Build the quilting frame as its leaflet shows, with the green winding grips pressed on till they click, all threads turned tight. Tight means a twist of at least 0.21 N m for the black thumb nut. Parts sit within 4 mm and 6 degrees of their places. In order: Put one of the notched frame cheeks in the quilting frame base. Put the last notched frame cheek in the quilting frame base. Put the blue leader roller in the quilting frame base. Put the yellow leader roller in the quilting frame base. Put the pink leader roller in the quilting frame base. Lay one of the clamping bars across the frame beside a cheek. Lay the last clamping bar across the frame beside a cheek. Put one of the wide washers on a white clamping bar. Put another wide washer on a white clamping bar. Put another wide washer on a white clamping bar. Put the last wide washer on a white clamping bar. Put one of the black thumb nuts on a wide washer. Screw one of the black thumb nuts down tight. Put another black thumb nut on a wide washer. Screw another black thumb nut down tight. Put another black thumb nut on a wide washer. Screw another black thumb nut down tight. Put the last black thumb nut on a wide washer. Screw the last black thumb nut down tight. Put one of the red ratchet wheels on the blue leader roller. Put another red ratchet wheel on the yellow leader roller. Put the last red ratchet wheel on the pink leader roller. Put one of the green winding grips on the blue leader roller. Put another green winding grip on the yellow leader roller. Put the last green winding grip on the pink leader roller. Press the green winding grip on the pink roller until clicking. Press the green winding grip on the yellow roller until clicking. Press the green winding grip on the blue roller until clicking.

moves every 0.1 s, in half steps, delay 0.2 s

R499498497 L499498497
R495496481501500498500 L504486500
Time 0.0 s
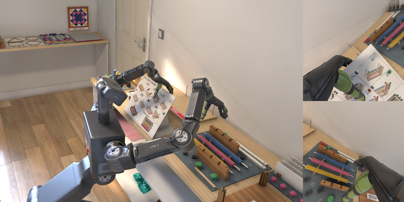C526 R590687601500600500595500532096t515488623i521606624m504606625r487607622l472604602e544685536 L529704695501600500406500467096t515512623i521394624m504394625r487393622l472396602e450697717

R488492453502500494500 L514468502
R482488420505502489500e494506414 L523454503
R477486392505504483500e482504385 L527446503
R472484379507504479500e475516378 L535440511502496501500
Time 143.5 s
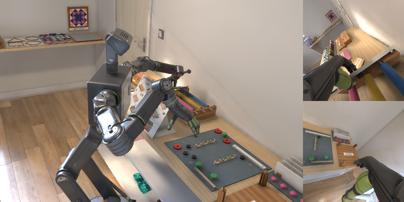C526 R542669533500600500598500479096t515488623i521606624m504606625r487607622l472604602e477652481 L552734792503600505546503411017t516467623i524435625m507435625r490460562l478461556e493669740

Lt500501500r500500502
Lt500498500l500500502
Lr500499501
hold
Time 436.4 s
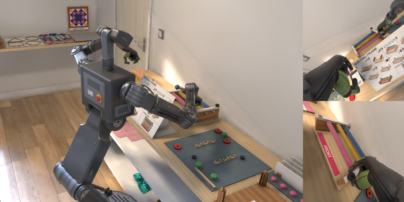C526 R581731702500600500552500586007t504531625i526562625m507545570r490541562l478541556e557697606 L474670741501600500411501455016t517474607i517431608m506456574r490460566l478461560e387658744

Rt511506498i493495498
Rt510507498
hold
Rt504499500i498502500
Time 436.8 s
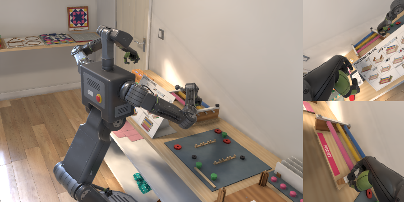C526 R581731702500600500552500586012t514528625i516565625m507545570r490541562l478541556e557697606 L474670740501600500411501455016t517474607i517431608m506456574r490460566l478461560e387658744

Rt503496500i499505500
Rt500496500
R499498499t494498500i505502500
Rt487502500i512498500
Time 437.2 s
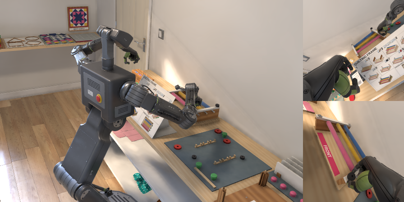C526 R580731702500600500551500586017t517525625i515569625m507545570r490541562l478541556e557697606 L474670740501600500411501455016t517474607i517431608m506456574r490460566l478461560e386658744

Rt483506500i515494500
Rt488508500i512492500
Rt495508499i504492499
Rt503509499i498492499
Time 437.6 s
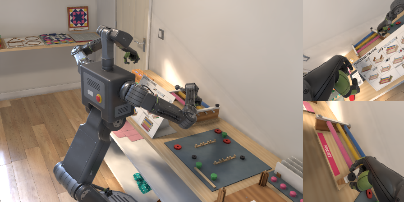C526 R580731702500600500552500586011t501528625i530564625m507545570r490541562l478541556e557697606 L474670741501600500411501455016t517474607i517431608m506456574r490460566l478461560e386658744

Rt506509499i495492498
Rt507505500i496495499
Ri496496499
Rt508503500i496497499
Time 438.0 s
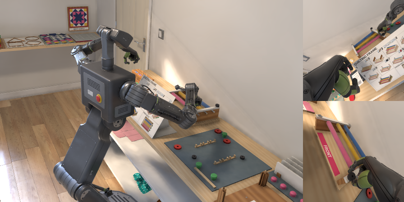C526 R580731702500600500552500586003t501534624i529559625m507545570r490541562l478541556e557697606 L474670740501600500411501455016t517474607i517431608m506456574r490460566l478461560e386658744

Rt509503499i495497498
Rt510503499i494497498
Rt511504498i493497498
Rt511505498i493496498
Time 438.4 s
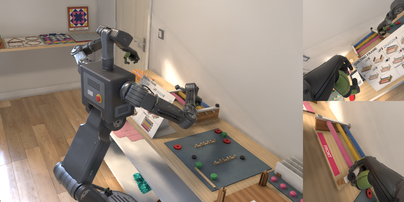C526 R580731702500600500552500586008t506531625i525562625m507545570r490541562l478541556e557697606 L474670740501600500411501455016t517474607i517431608m506456574r490460566l478461560e387658744

Rt510506498i493495498
Rt509507499i496494499
Rt505500500i497501500
Rt504497500i499504500
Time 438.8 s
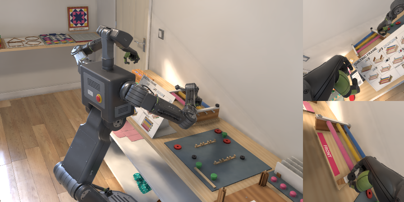C526 R581731702500600500552500586012t514528625i516564625m507545570r490541562l478541556e557697606 L474670740501600500411501455016t517474607i517431608m506456574r490460566l478461560e387658744

Rt502496500i499505500
Rt497497500i503504500
Rt489500500i510500500
Rt484505500i515495500
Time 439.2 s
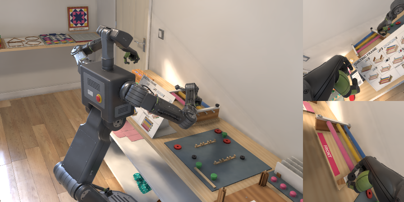C526 R580731702500600500551500586017t518525625i515568625m507545570r490541562l478541556e557697606 L474670740501600500411501455016t517474607i517431608m506456574r490460566l478461560e386658744

Rt484508500i514493500
Rt492508500i507492500
Rt500509499i500492499
Rt506509499i495491498
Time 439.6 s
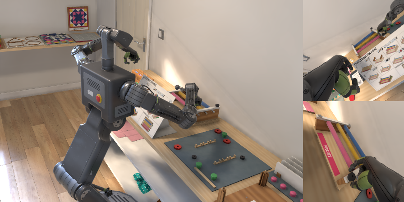C526 R580731702500600500552500586009t499530625i532563625m507545570r490541562l478541556e557697606 L474670740501600500411501455016t517474607i517431608m506456574r490460566l478461560e386658744

Rt507506500
Rt507504500i496496499
Ri496496499
Rt508503499i495497499
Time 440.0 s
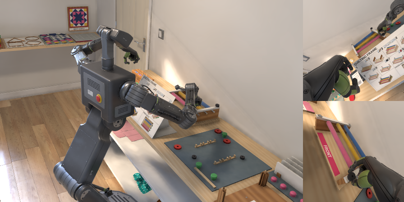C526 R580731702500600500552500586003t502534625i529559625m507545570r490541562l478541556e557697606 L474670740501600500411501455016t517474607i517431608m506456574r490460566l478461560e387658744

Rt510503499i494497498
Rt511503498i493497498
Rt512504498i493496498
Rt511506498i493495498
